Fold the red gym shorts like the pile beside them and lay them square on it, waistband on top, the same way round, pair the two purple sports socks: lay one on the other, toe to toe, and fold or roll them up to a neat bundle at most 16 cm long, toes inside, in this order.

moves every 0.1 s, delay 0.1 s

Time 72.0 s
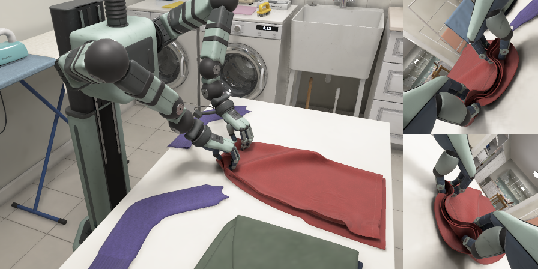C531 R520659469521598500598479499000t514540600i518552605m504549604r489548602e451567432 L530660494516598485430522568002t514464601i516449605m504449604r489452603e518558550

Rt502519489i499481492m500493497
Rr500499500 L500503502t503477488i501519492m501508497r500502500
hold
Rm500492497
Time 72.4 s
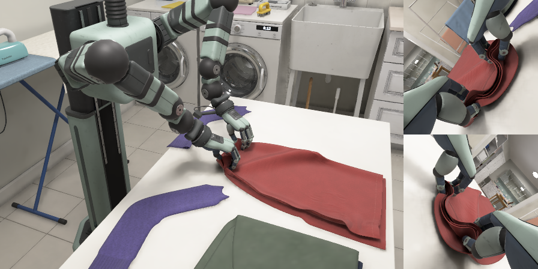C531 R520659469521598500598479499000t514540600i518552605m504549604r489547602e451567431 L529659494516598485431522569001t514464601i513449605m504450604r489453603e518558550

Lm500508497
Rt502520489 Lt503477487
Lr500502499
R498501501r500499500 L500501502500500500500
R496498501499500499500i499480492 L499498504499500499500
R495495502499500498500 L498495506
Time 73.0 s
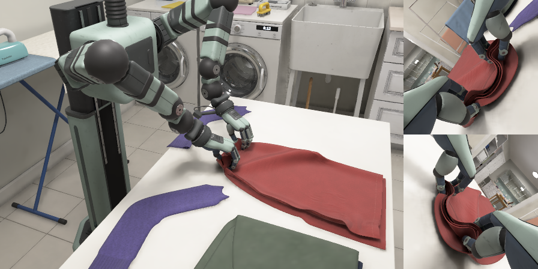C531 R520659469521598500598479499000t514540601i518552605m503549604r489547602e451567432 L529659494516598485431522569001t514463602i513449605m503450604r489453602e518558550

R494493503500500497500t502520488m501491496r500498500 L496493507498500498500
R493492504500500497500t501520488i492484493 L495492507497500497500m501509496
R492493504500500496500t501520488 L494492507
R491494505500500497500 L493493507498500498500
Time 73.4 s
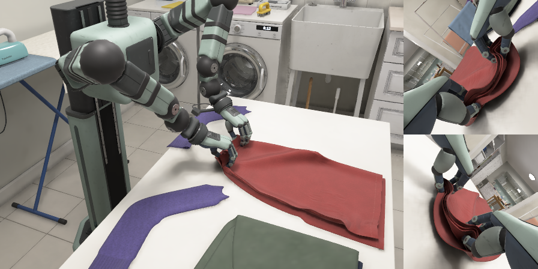C531 R518656470526597499597474499000t514541600i524549605m503548604r489545603e447566430 L528657497519597482431526568001t514463602i513449605m504450605r489453602e517555551

R490495507500500498500i494483492 L491495508498500498500
R489495508499500498500 L489496509498500498500
R487496509500500498500 L487496510
R486496510500500497500 L486497510499500498500
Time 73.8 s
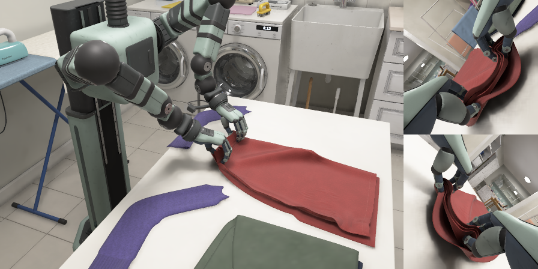C531 R514654473529596499596471499000t514541600i523549605m503549604r489545602e445566429 L525655500521596479432530567001t514463602i513449605m504450605r489453602e514554549

R486496510 L486497510499499498500t503477487
R489496508500500498500 L488496508498499498500
R492495506500500498500 L491495506498500498500
R496493504 L496493503
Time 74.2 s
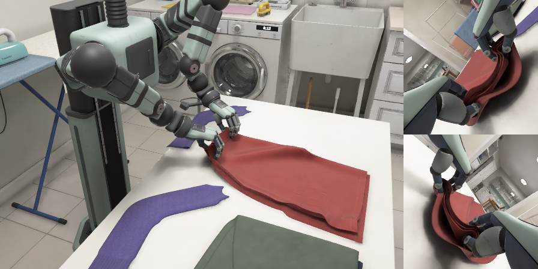C531 R509653476532595499595468499000t514541600i523549605m503549604r489545602e444568427 L520653503523595477433532566001t514463602i513449605m504450605r489453602e508554542

R502490502500500501500 L502490501501500501500
R507487499500500503500 L507487500502499502500
R511484497499500504500 L511484498503500503500
R514481495499500504500 L513481495503500503500
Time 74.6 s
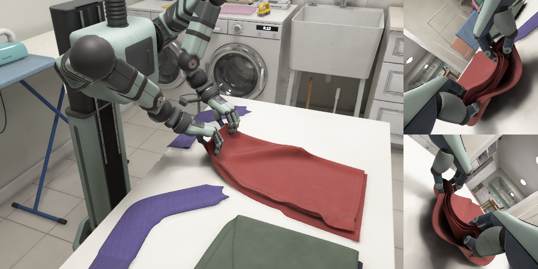C531 R510648476530595500595470499000t514541600i523549605m503549604r489545602e445559432 L521649503522595479432530567001t514463602i513449605m504450605r489454602e511549551

R515480494500500504500 L515479494503500503500
R515480493500501504500e496482510 L515479494503500503500
R515480493500500504500 L515480494502500503500
R515481494500500504500 L514481495502500503500e505495523
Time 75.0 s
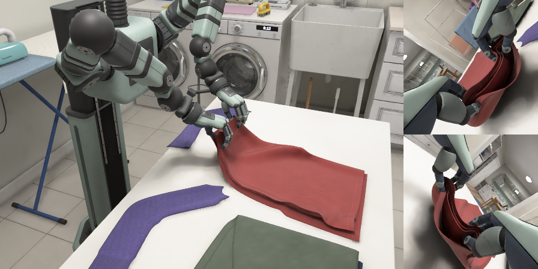C531 R517640473525597499597475499000t514541600i523549605m503549604r489545602e443550437 L527641500517597483431524568001t514463602i514449605m504450605r489454602e514544563

R514482494499500505500 L514481495503500503500e504497519
R514482495499500505500 L515482495503500503500e501497515
R514483495500500504500 L515483495503500503500e500497511
R514484494500500503500 L514484495503500503500
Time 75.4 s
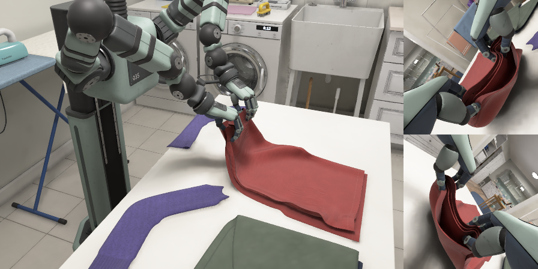C531 R523633471518598499598482499000t514541600i523549605m503549604r489545602e443546441 L534633497513598487430519569001t514463602i514449605m504450605r489454602e514542570

R514484494500500503500 L514484495502499502500
R513485494500500504500 L513484495502499502500
R512486495499500503500 L512485496502500502500i503520492
R512486495499500503500 L512486496502500502500
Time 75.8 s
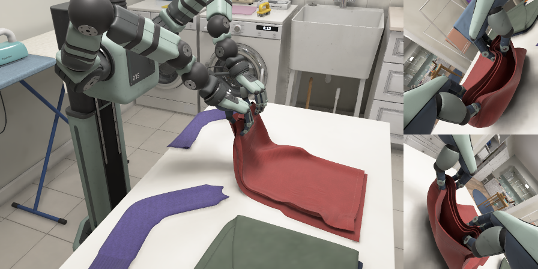C531 R528627468514599500599486499000t514541600i524549605m503549604r489545602e443544443 L539628495510599490430514570001t514463602i514449605m504450605r489454602e514541572

R512487495500500503500 L512487496502500502500t502476487
R509490497 L508490497r501501500
R503495499 L503495499i500520491
Lm500510496r500502500
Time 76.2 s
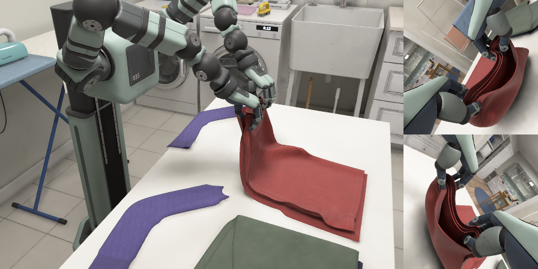C531 R533622466510600500600490499000t514541600i523549605m503549604r489545602e445542446 L544623493507599493429510570001t516463602i517449606m504450605r489454602e513540572

Lt501475486i500521491
hold
hold
Ri493483493
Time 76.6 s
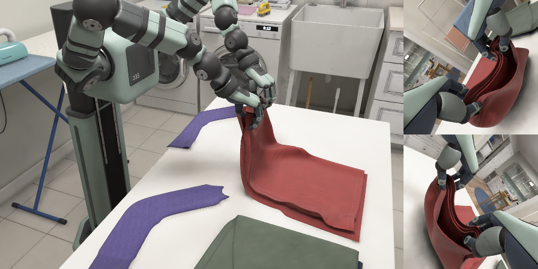C531 R533622466510599500599490499000t514541600i523549605m503549604r489545602e445542445 L544623493507599493429511570001t517463602i519449606m504450605r489456602e513540572

hold
Rm501491496 Lt499474485r500501500
Ri499480491r500499500 L499499501501500500500
Rt505520489
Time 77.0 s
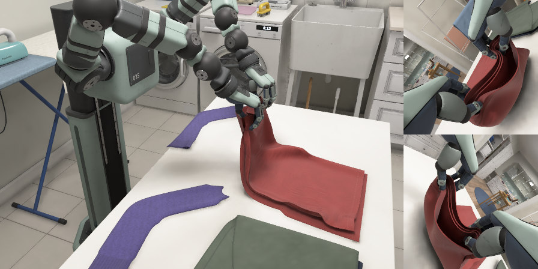C531 R533622466510599500599490499000t512541600i517551606m503549605r489545602e445542445 L544623493507599493429511570000t518464602i521450606m504451605r489456602e513540572

L499499501500500500500
hold
Rt505520488
R500498501m501489496 L500498500
R501495501500500501500 L500495500501500501500
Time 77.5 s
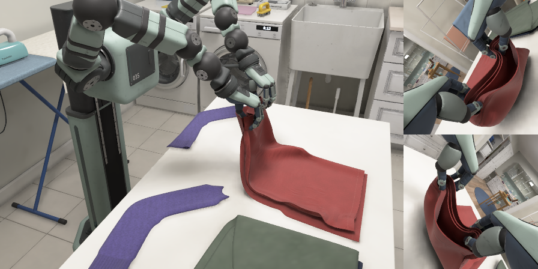C531 R533622466510599500599490499000t511542600i516552606m502549605r489544602e445542445 L544623493507599493429510570000t518463602i521450606m504451605r489457602e513540572

R502492501500500503500 L501492499502500502500
R503490501499500503500 L501490498502500502500
R504490501499500503500i501478491r500499500 L501490498502500502500
R503490502500500503500t506521488 L501490499502500502500
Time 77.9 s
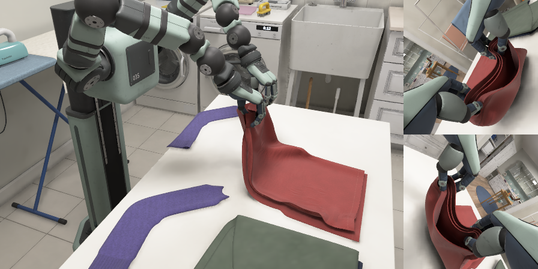C531 R534619466507600499600493499000t511542600i515552606m501549605r489544602e445541447 L544620492505600496429506570000t518463602i521450606m504451605r489457602e512539572

R502492501m503489495 L501492499502500502500
R501496501500500501500
R499499501t504522487r500499500
L499499501
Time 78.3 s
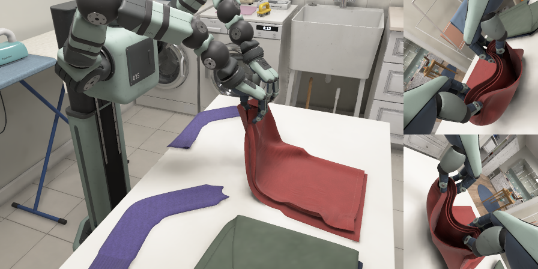C531 R535617466504600500600496499000t514541601i522549606m504549606r489543603e446540449 L545618491503600498429503570000t518464602i521450606m504451605r489457602e511539571

Rm500488494
hold
hold
Ri495480491 B504500500
B513500500
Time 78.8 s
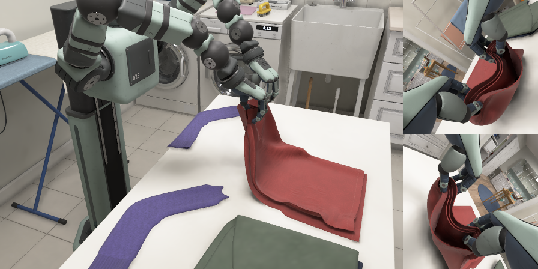C531 R535617466504600500600496499000t513541601i522549606m502548606r489542603e446540449 L545618491503600498429503570000t518464602i521450606m504451605r489457602e511539571

B524500500
Ri498478490 B534500500
B542500500
B548500500
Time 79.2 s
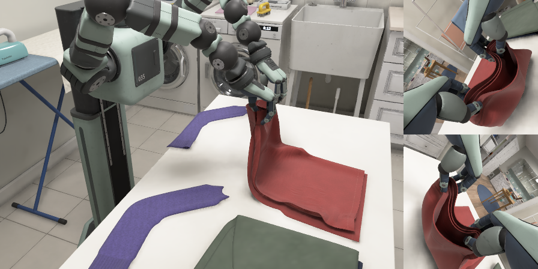C531 R544617461504600500600496499000t512542601i518550606m501548606r489542603e458540443 L554618487503600498429503570000t518464602i521450606m504451605r489457602e523539565

B551500499
L498498501500500500500 B551500499
B548500500
B543500500
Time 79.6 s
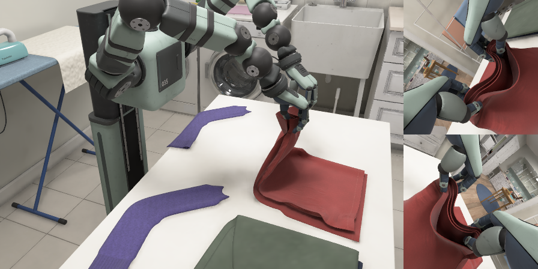C531 R564617451504600500600496499000t512542601i519550606m502548606r489542603e477540433 L573618476502600498429503570000t518464602i521450606m504451605r489457602e542539555

B537500500
B528500500
B517500500
B507500500
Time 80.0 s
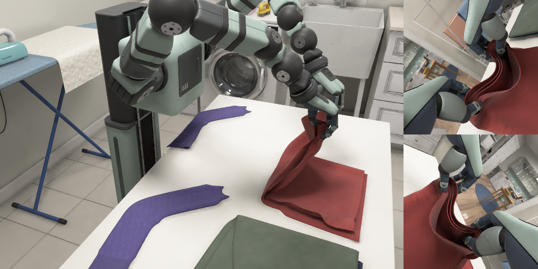C531 R577618445503600500600497499000t512542601i519550606m502548606r489542603e487540428 L586618470502600498429503570000t518464602i521450606m504451605r489457602e553538550

R497497502
hold
hold
hold
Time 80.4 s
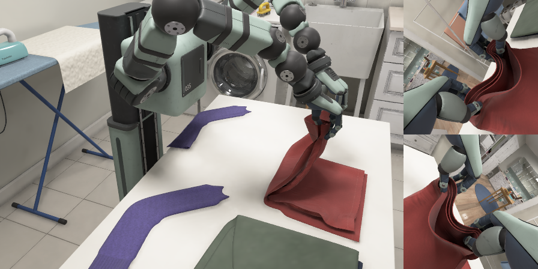C531 R576617445504600500600496499000t512542601i519550606m502548606r489542603e488540428 L586617470503600498429503570000t518464602i521450606m504451605r489457602e553539550

hold
hold
hold
hold
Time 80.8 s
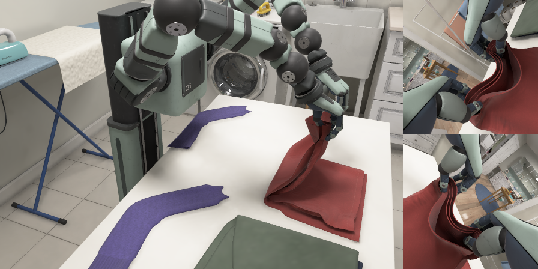C531 R577617445504600500600496499000t512542601i519550606m502548606r489542603e488540428 L587618470502600498429503570000t518464602i521450606m504451605r489457602e553539549

hold
R500500500 L500500500
R504502499500500501500 L504502499501500501500
R509505497500500503500 L509505497502500502500
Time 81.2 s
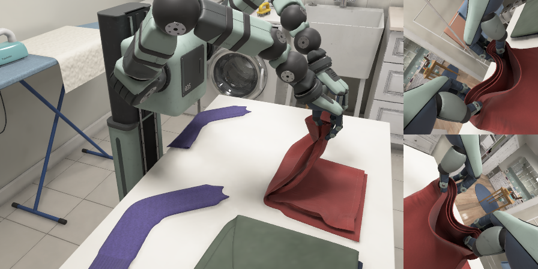C531 R577617444504600500600496499000t512542601i519550606m502548606r489542603e489540428 L587618470502600498429503570000t518464602i521450606m504451605r489457602e554539549

R513507496500500504500 L512508495502500503500
R514508495500500504500 L513509494502500503500
R514509495500500504500 L514509495503500503500
R514510494500500504500 L514510495504500503500
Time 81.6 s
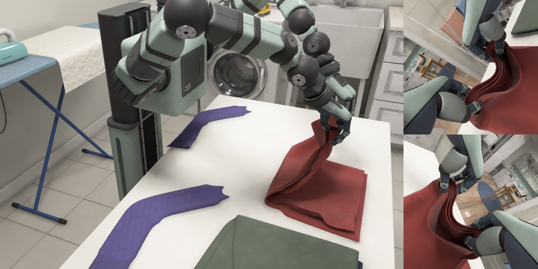C531 R583621442498600500600502499000t512542601i519550606m502548606r489542603e496544430 L592621467498600502429498570000t518464603i521450606m504451605r489457602e556543544

R515511494500500505500 L514511494503500503500
R516512494500500505500 L515513493503500504500
R516513494499500505500 L516514494504500504500
R516514494499500506500 L516515494504500504500
